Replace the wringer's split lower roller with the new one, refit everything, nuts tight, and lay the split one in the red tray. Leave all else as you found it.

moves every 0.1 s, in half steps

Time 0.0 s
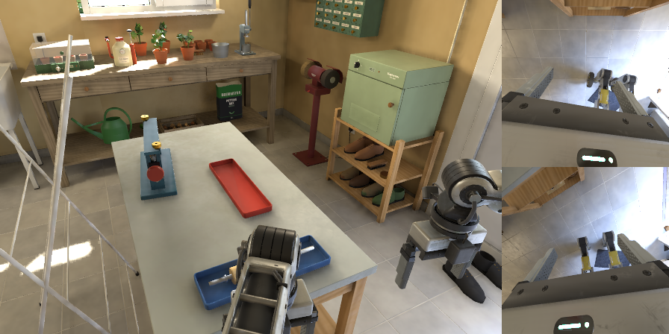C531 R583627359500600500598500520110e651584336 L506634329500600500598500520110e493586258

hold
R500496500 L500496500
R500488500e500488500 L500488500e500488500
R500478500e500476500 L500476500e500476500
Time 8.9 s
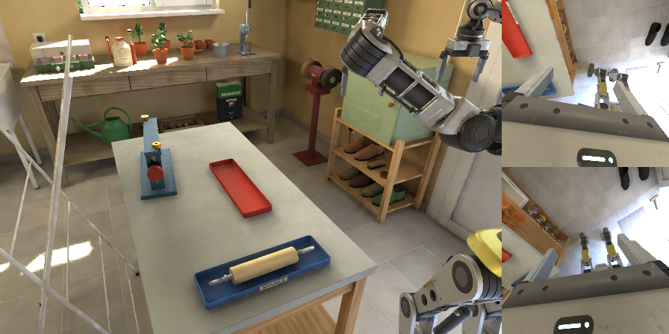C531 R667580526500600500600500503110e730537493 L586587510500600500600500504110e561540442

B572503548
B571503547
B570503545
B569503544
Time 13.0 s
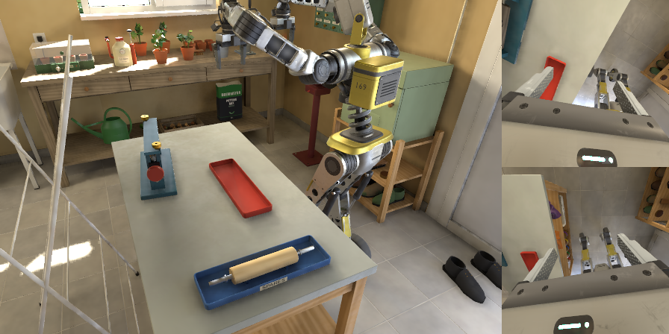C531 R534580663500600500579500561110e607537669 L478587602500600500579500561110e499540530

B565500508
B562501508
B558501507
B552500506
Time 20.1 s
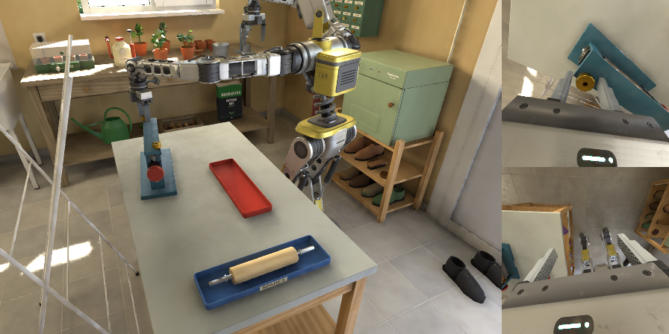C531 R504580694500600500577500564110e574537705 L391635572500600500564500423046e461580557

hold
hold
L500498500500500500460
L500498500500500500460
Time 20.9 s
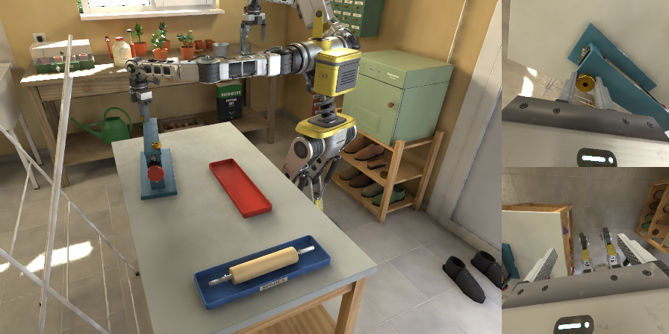C531 R504580694500600500577500564110e574537705 L391635572500600500564500423031e461580557

hold
hold
L500500500500454500500
L500500500500406500500
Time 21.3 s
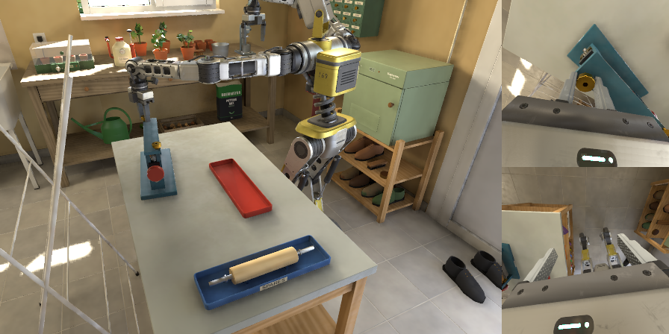C531 R504580694500600500577500564110e574537705 L391635572500600500580500440031e461580557

L500500500500390500500e500496497
L500500500500390500500
L500500500500390500500
L500500500500388500500
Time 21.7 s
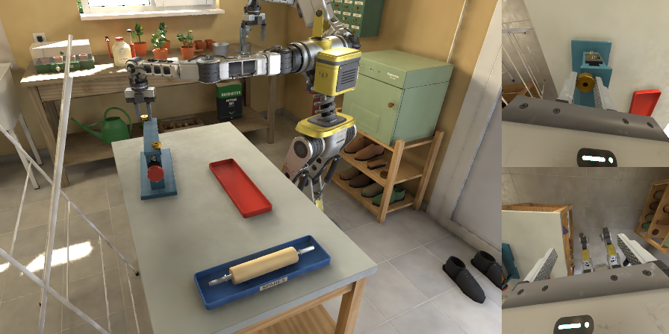C531 R504580694500600500577500564110e574536706 L391635572500600500598500519031e461580557

L500500500500388500500
L500500500500390500500
L500500500500390500500
Re500502500 L500500500500390500500e502494499
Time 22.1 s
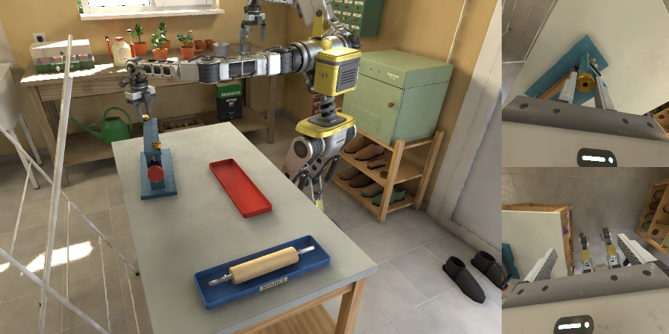C531 R504580694500600500577500564110e574536706 L391635572500600500551500586031e461580557

L500500500500390500500
L500498500500388500500
L500498500500388500500
L500498500500390500500
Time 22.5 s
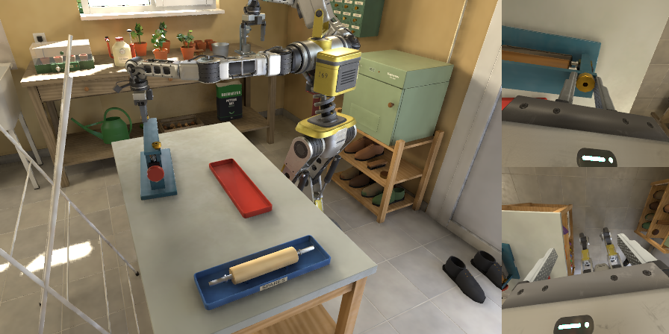C531 R504580694500600500577500564110e574537706 L391635572500600500470500596031e461580557

L500498500500390500500
L500498500500390500500
L500498500500388500500
L500498500500388500500
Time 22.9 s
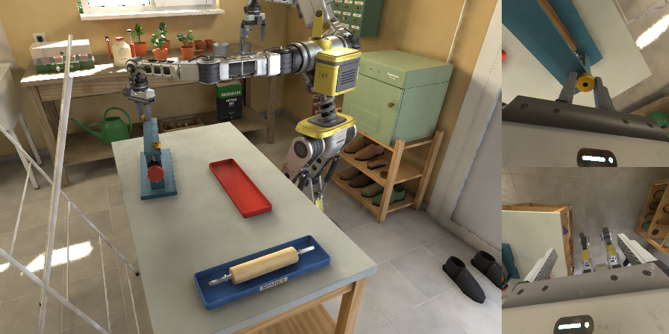C531 R504580694500600500577500564110e574537706 L391635572500600500409500542031e461580557

Re500502500 L500498500500390500500e500492503
L500498500500390500500
L500498500500388500500
L500498500500390500500
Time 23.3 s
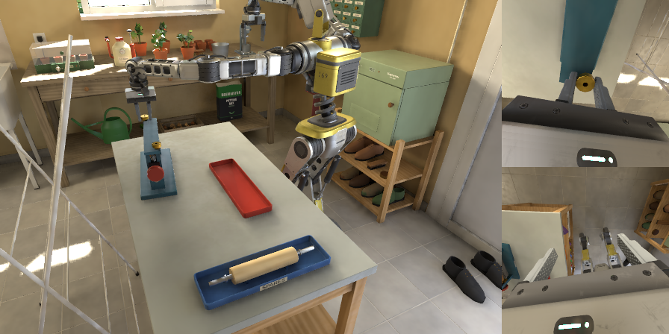C531 R504580694500600500577500564110e574537706 L391635572500600500408500461031e461579557

L500498500500390500500
L500498500500396500500
L500498500500436500500
L500498500500478500500
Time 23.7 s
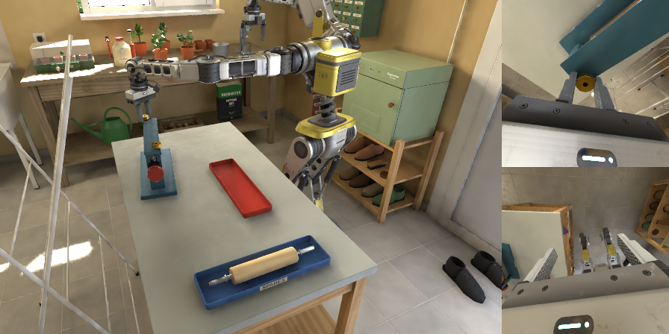C531 R504580694500600500577500564110e574537706 L391635572500600500446500416031e461580557

hold
hold
L500498500500498500511
L500498500500504500500
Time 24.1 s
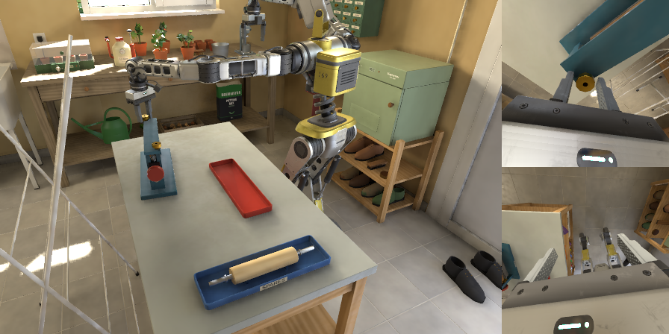C531 R504580694500600500577500564110e574537706 L391635572500600500447500415042e461580557

L500500500500544500500
L500502500500588500500
L500500500499606498500
L500498500499610498500
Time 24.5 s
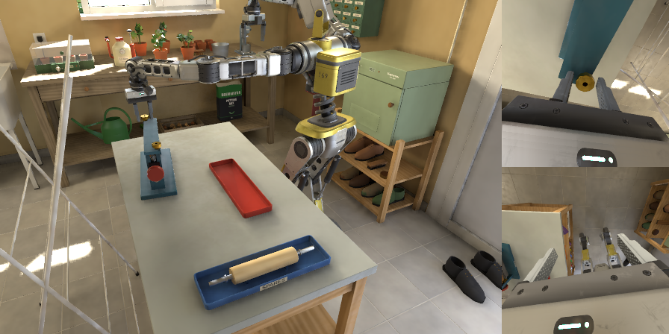C531 R504580694500600500577500564110e574537706 L391635573500600500407500464042e461580557

L500500500500610500500e500496497
L502500499500610500500
L502500499500610500500
L500500500500610500500
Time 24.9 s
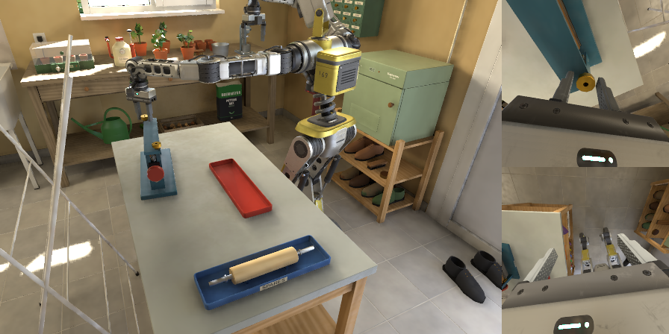C531 R504580694500600500577500564110e574536706 L391635572500600500411500545042e461580557

L498500501500612500500
L500500500500612500500
L500500500500610500500
L500500500500610500500
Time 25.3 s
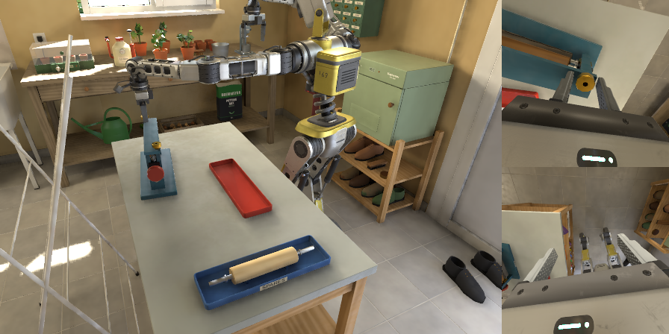C531 R504580694500600500577500564110e574536706 L391635572499600500474500597042e461580557

Re502500499 L500500500499610498500e500494503
L500500500499610498500
L500498500500610500500
L500500500500610500500
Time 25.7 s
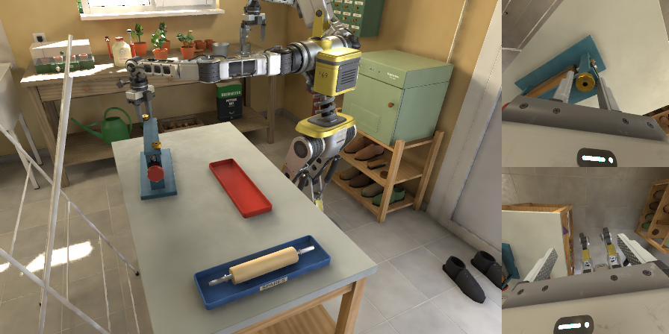C531 R504580694500600500577500564110e574536706 L391635572500600500554500584042e461579557

L500500500500610500500
L500500500500612500500
L500500500500612500500
L500500500500610500500
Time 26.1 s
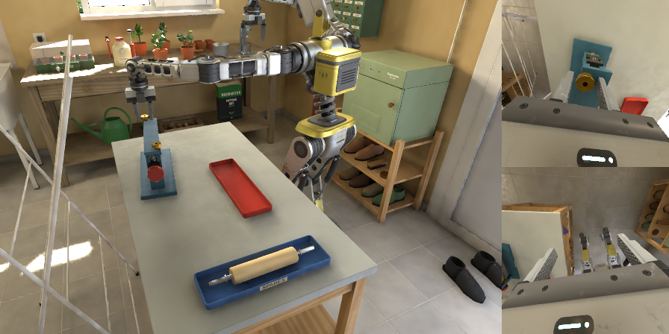C531 R504580694500600500577500564110e574536706 L391635572500600500599500516042e461580557

L500500500500610500500
L500500500500610500500
Re500502500 L500500500500610500500e500492500
L500500500500610500500
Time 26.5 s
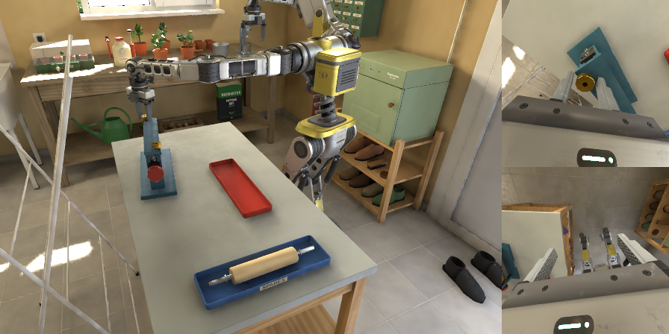C531 R504580694500600500577500564110e574537706 L391635572500600500578500437042e461579557

L500498500500610500500
L500500500500604500460
L500500500500566500460
L500500500500518500463
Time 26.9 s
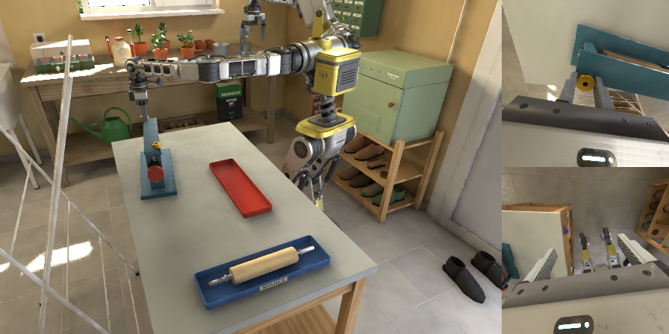C531 R504580694500600500577500564110e574537706 L391634572500600500529500404030e461579557

L500500500500460500500
L500500500500412500500
L500500500500392500500
L500500500500390500500
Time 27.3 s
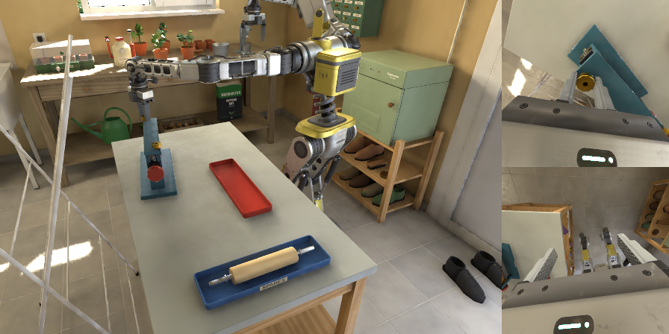C531 R504580694500600500577500564110e574537706 L391634572500600500580500440030e461580557

L500500500500390500500
L500500500500390500500
L500500500500390500500
Re502500499 L500500500500390500500e500494500
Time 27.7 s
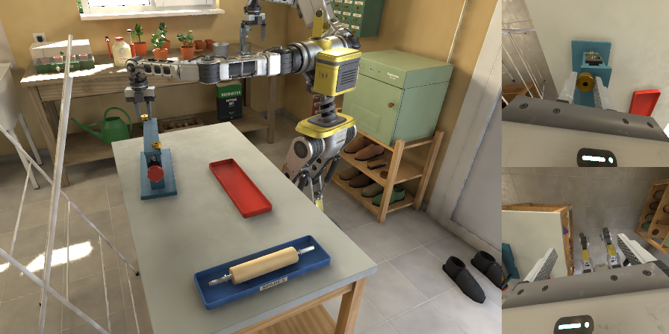C531 R504580694500600500577500564110e574537706 L391634572500600500598500519030e461580557

L500500500500388500500
L500500500500388500500
L500500500500390500500
L500500500500390500500
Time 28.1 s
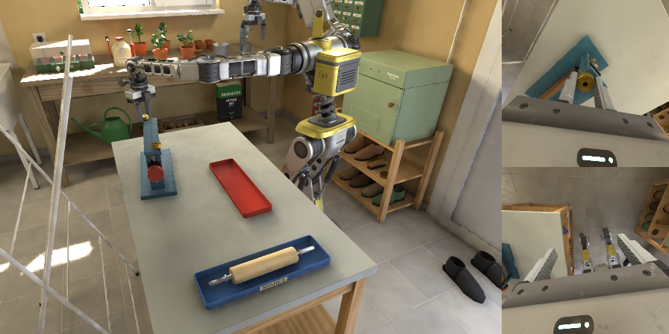C531 R504580694500600500577500564110e574537705 L391634572500600500551500586030e461580557

L500500500500390500500
L500500500500390500500
L500500500500388500500
Re500500500 L500500500500388500500e500494500
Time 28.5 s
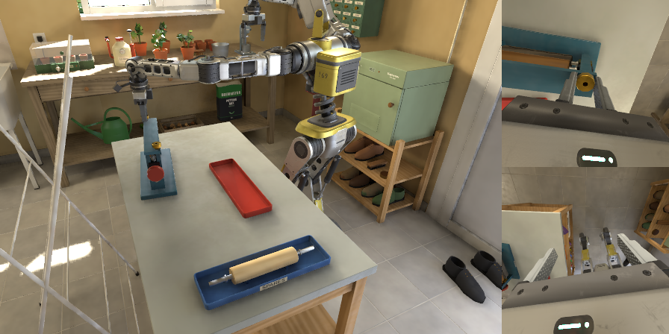C531 R504580694500600500577500564110e574537705 L391634572500600500470500595030e461580557

L500500500500390500500
L500500500500390500500
L500500500500390500500
L500500500500388500500
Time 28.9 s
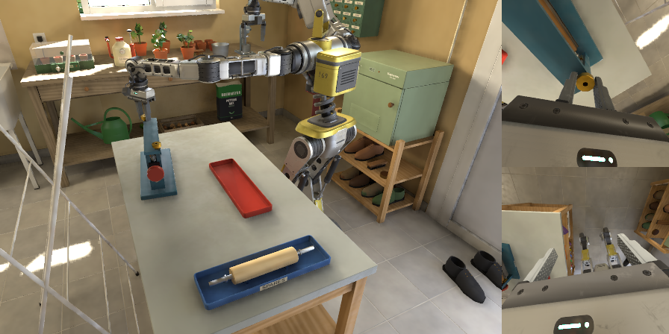C531 R504580694500600500577500564110e574537705 L391634572500600500409500542030e461579557

L500500500500388500500
L500500500500390500500
L500500500500390500500
L500500500500390500500
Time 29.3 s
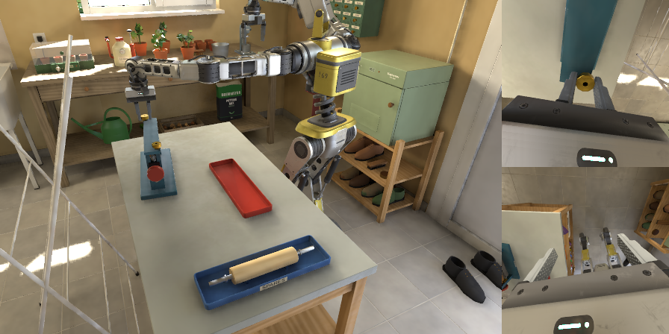C531 R504580694500600500577500564110e574537705 L391634572500600500408500461030e461580557

Re500500500 L500500500500390500500e500494500
L500500500500396500500
L500500500500434500500
hold
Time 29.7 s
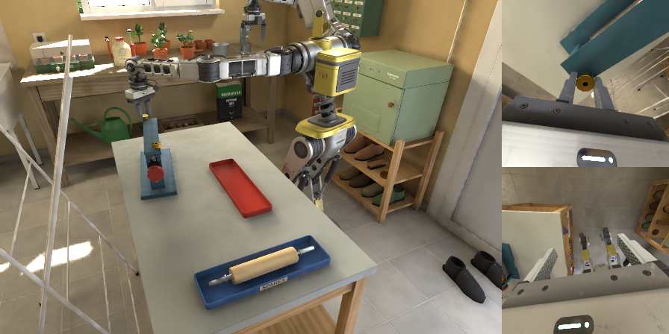C531 R504580694500600500577500564110e574537705 L391634572500600500446500416030e461579557

hold
hold
L500500500500498500512
L500500500500504500500
L500500500500544500500
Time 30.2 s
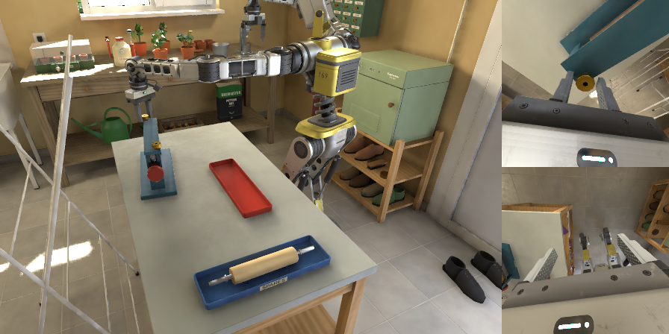C531 R504580694500600500577500564110e574537705 L391634572500600500446500416042e461579557

L500500500500588500500
L500500500500606500500
L500500500500610500500
L500500500500610500500
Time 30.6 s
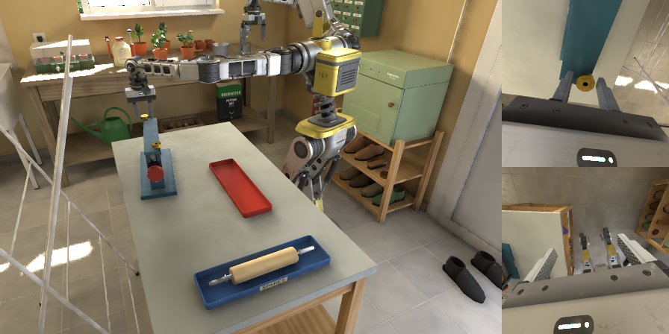C531 R504580694500600500577500564110e574537705 L391634572500600500403500474042e461580557

L500498500500610500500
L500500500500610500500
Re500500500 L500500500500610500500e500494500
L500500500500612500500
